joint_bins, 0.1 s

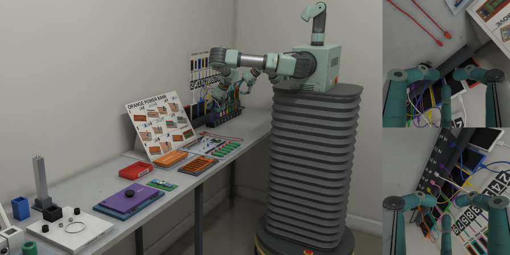R joints 50 32 -50 132 79 -139 115, 527 -155 231, 70 0 -72, 72 0 70, 36, tips 0 -26 133, 22 12 133, -22 13 133. L joints 98 27 -118 110 75 -72 14, 565 105 158, 50 -5 -87, 21 98 6, 27, tips 0 21 132, 19 -11 133, -18 -11 133. Torso joints 386. Base. Camera -471 1924 679, 52 -80 -29, -84 -54 0

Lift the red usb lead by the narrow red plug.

126 128 129 128 122 131 124 64 128 128 128 128 128 128 128 128 128 128 126 127 120 137 135 90 49 128 128 128 128 128 128 128 128 128 128 128 128 128
